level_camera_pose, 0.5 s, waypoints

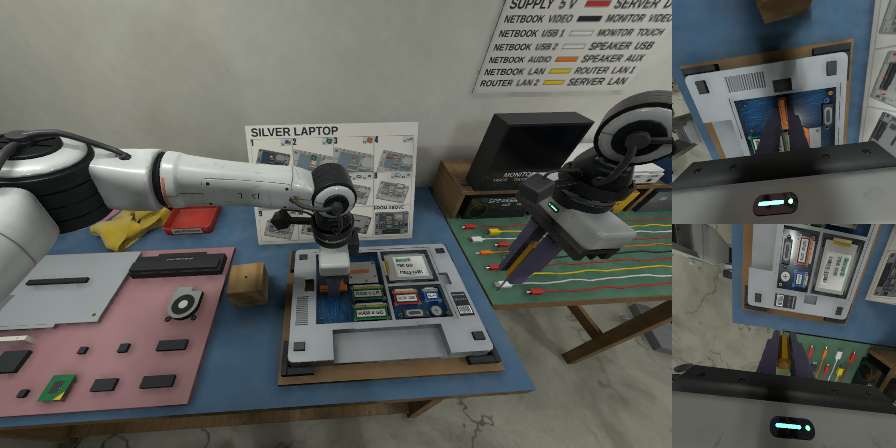R 315 368 249, 0 100 0, -6 0 100, 17. L -6 471 279, 0 100 0, -6 0 100, 13. Base. Head 0 45. Camera 1332, 0 71 71, 100 0 0
R579592312500600500494500600017 L499618320500600500494500600013 B500500500 E500500

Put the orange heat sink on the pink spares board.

R579592312500600499493501600000 L499616320500600500495500600000
